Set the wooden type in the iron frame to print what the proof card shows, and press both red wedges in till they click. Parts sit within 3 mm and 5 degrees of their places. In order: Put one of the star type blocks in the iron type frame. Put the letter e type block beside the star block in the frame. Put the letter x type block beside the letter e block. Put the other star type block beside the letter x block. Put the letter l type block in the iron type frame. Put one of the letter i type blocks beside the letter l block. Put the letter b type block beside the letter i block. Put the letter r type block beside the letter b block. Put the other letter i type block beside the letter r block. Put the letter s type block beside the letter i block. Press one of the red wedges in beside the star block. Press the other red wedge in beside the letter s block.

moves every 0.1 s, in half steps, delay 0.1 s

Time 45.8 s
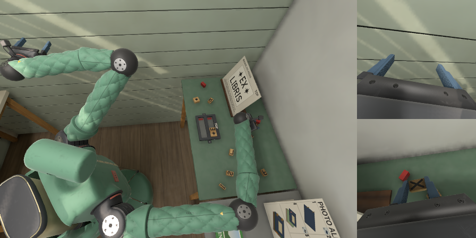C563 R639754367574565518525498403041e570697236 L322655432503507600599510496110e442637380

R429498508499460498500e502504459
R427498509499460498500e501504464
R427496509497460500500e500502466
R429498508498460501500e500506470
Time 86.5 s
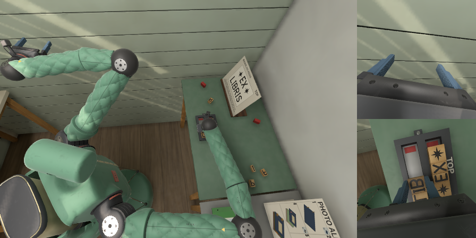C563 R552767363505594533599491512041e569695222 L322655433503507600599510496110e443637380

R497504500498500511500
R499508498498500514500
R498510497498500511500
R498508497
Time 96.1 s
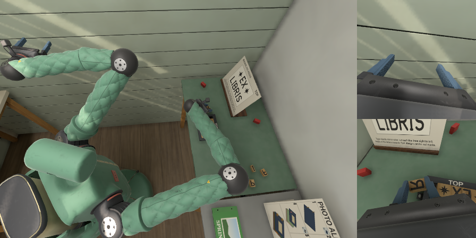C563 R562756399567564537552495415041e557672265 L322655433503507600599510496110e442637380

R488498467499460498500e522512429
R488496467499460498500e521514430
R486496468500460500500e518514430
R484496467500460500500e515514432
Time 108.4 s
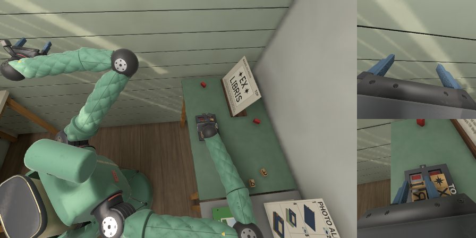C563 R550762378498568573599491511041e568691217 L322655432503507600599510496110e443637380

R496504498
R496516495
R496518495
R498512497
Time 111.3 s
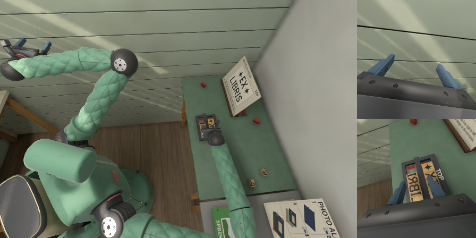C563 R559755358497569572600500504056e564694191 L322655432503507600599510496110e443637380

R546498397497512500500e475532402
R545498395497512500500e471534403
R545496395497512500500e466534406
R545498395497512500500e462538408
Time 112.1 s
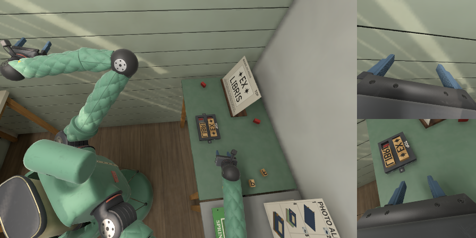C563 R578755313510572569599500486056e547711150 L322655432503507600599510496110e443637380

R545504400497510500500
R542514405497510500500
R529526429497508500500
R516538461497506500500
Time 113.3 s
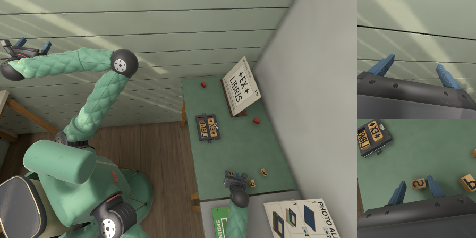C563 R589764290516573567597500477056e536723135 L322655432503507600599510496110e443637380

R499532508
R497522502
hold
hold
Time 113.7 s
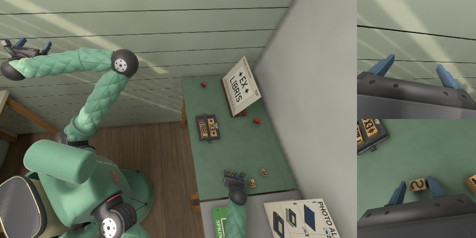C563 R590770292516573566597500477056e538722137 L322655433503507600599510496110e443637380

hold
hold
R498496501500500500460
R497496500500500500460
R497496500500500500460
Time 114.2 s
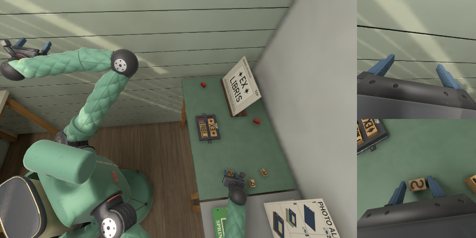C563 R590771292516573567597500477056e538722137 L322655433503507600599510496110e443637380

R497496500500500500460
R497496500500500500490
R497496500500500500490
R497480502500500500490
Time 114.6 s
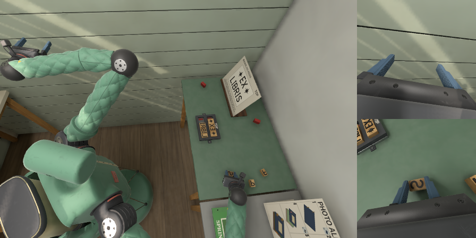C563 R590771292515573567597500477041e538722137 L322655433503507600599510496110e443637380

R495452506
R487430522502498499500e516474518 Le515512497
R476424548500494497500
R466434572500492497500
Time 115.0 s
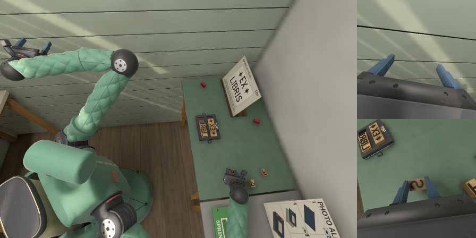C563 R588761295515573567598500478041e538721138 L322655432503507600599510496110e443637380

R458458591498490497500
R454482596499490498500e552444581
R452490600500490497500e551444587
R452492600500490497500e550450595
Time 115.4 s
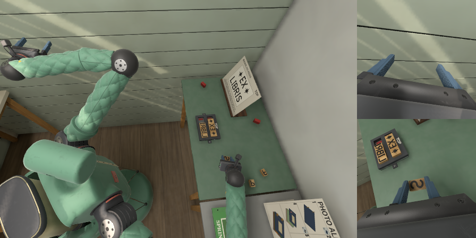C563 R580754314511573567599498485041e548710151 L322655433503507600599510496110e443637380

R451496598500488497500e547454597
R452496600500488497500e544456604
R452496600500490497500e540458605
R452496600500490497500e537464607
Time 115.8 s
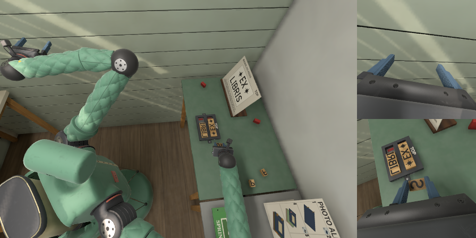C563 R570754337507573568600496494041e559697175 L322655433503507600599510496110e443637380

R452496600502488496500e531464609
R453496599502488496500e527468611
R450496601500490497500e524470614
R451496598500490497500e520478615
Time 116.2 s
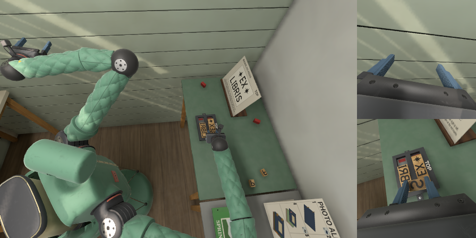C563 R562754356503573569600494501041e563691191 L322655433503507600599510496110e443637380

R452496600500490497500e515480618
R454502596500490497500
R456514589500490497500
R467528566502492496500
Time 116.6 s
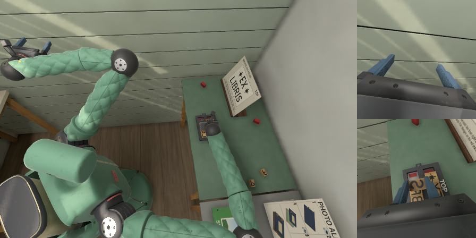C563 R553755376500573568599493508041e566686213 L322655433503507600599510496110e443637380

R482536536e506514555
R493530510
R496512498500500500500
hold
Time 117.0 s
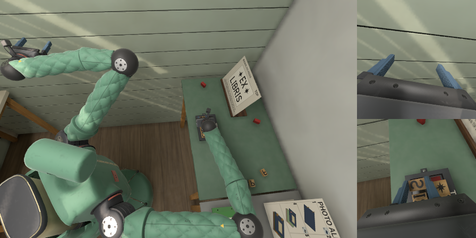C563 R550761383499572569599491511041e568688224 L322655433503507600599510496110e443637380

hold
hold
R499510498
R499520496
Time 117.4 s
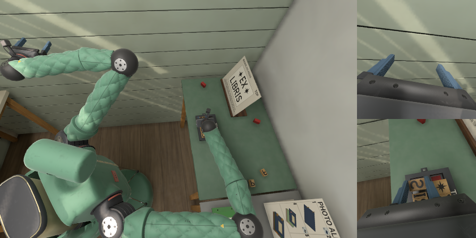C563 R549762383499573569599491511041e568688225 L322655433503507600599510496110e443637380

R499520496
R498510497
R496502498
R493500498
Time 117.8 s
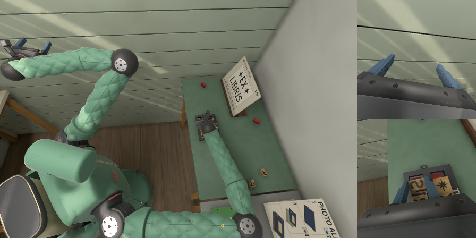C563 R550766382499573569599491511041e568690224 L322655433503507600599510496110e443637380

R494502499499500506500
R497504500498500511500
R500508500499500513500
R499510498500500510500
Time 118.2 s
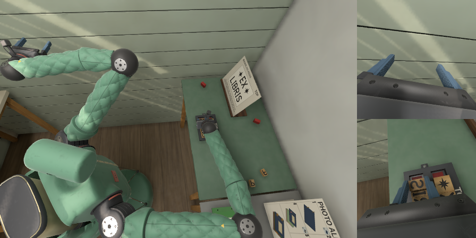C563 R550767382494573568599497511041e569692224 L322655433503507600599510496110e443637380

R498508497499500506500e503512508
R498502497
hold
hold
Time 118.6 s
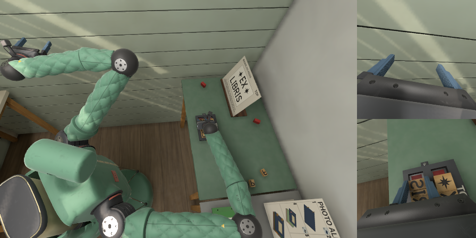C563 R550769382492573568599500511041e569693224 L322655433503507600599510496110e443637380

hold
R497498500500500500514
hold
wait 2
R498492501
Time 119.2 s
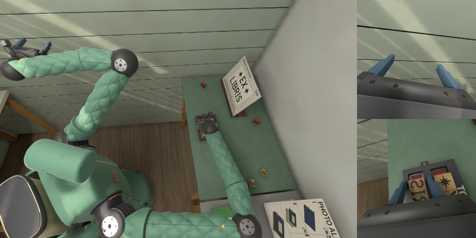C563 R550769381492573568599500511055e569693224 L322655433503507600599510496110e443637380

R497466502
R497440510500502500500
R499428536502512499500e490462537
R503434565503522500500e487452569
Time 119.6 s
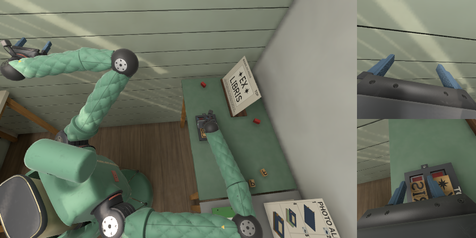C563 R550763382493573568599500511055e569691223 L322655433503507600599510496110e443637380

R505450591504530499500
R507474601504534499500
R508488606504536499500
R511494606504536499500e476492627
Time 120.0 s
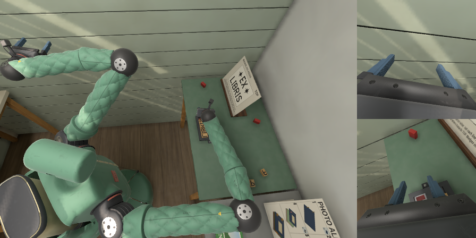C563 R552753402508571570599500488055e564680245 L322655433503507600599510496110e443637380

R510496604505536496500e472498627
R507496604505536496500e469508627
R507496604505538496500e464514630
R507496601505538496500e459516627
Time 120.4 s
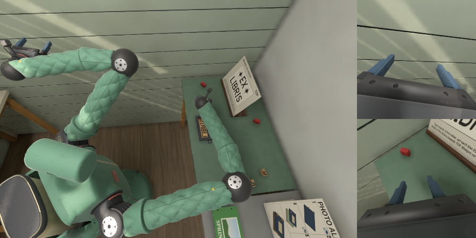C563 R555753424526569567593500464055e558679270 L322655433503507600599510496110e443637380

R509498603505538496500e453522632
R509498603505536496500e446528632
R510498602505536496500e439532629
R509500597505536496500e432536630
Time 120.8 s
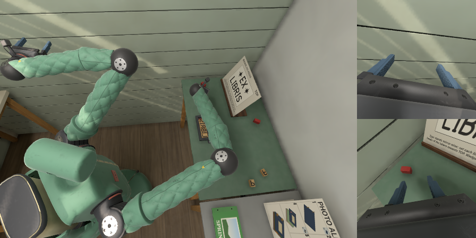C563 R557753443542567561582500443055e551681288 L322655433503507600599510496110e442637380

R508506591505534496500
R506518580502530496500
R507530550500520497500
R504534519
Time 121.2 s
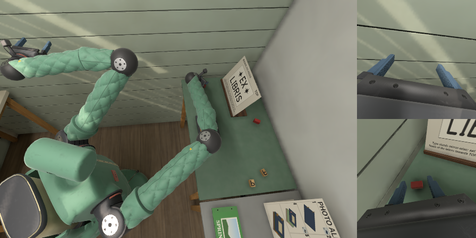C563 R558755463556565551567500426055e537687312 L322655433503507600599510496110e442637380

R504524499502502499500
hold
hold
hold
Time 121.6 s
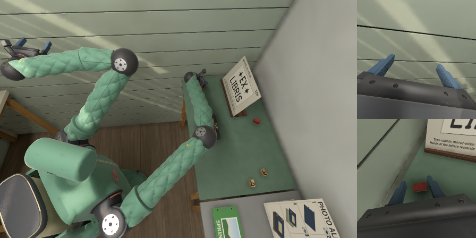C563 R559760466559565549564500423055e535691316 L322655433503507600599510496110e443637379

hold
hold
R501496494
R504496492
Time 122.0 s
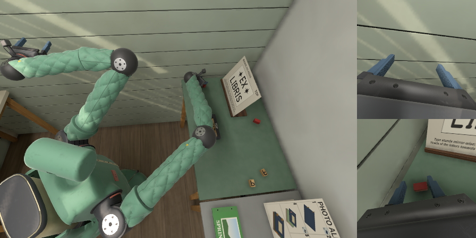C563 R559760466559565549564500423055e535691316 L322655433503507600599510496110e442637380

R502496493
hold
hold
hold
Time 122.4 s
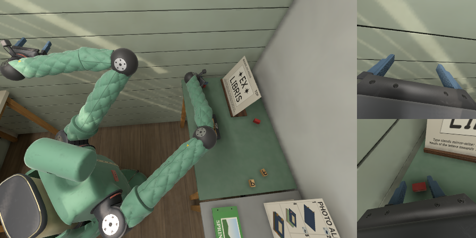C563 R559760465559565549564500423055e535691316 L322655433503507600599510496110e442637380

R507512500500502500500
R511526502500504500500
R511532502500504500500
R506526501502504499500
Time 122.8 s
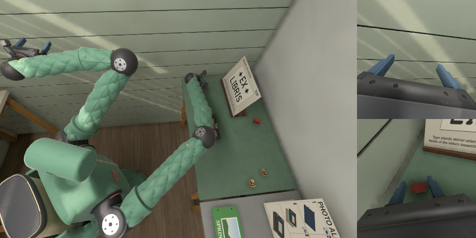C563 R561764466560565547563499422055e535693317 L322655433503507600599510496110e443637380

R502522499
R500518497e492524516
R499510496
hold
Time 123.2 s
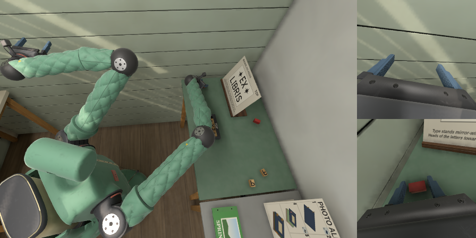C563 R561769466561564547562500421055e535696318 L322655433503507600599510496110e442637380

hold
hold
R500496497
hold
R500494497
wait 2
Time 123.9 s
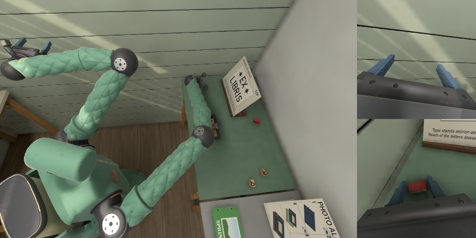C563 R561769466561564547561500421055e534696319 L322655433503507600599510496110e443637380

hold
R500496497500500500460
R500496497500500500460
R498496497501500502460
R498496497501500502460
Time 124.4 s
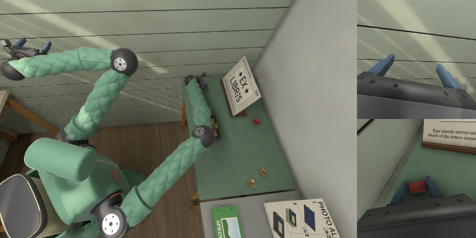C563 R561769466561564547561500421041e534696319 L322655433503507600599510496110e443637380

R500496497500500500490
R500496497500500500490
R499492496500500500490
R500464493500498500500
R501432484500494500500
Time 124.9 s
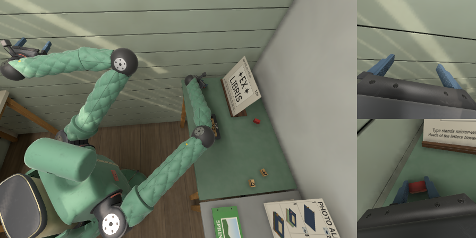C563 R561768466560565547562500421040e535695318 L322655433503507600599510496110e442637380

R502418456500484500500
R503428426500472500500e555454413
R508452402500464500500e569460387
R507476395501460502500
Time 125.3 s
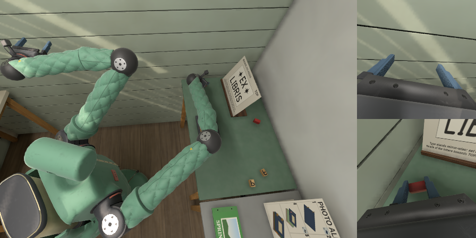C563 R562755458555564553570500428040e541686306 L322655433503507600599510496110e443636379

R506492396501460502500
R506498396498460501500e561504381
R505500395498458501500e552502382
R506498394500458500500e546504380
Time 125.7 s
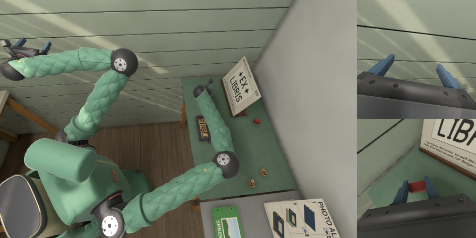C563 R563752435536564568589499454040e558681272 L322655433503507600599510496110e442637380

R503498393501458502500e538506386
R505498392501458502500e531508388
R505498395498460501500
R506502396498460501500
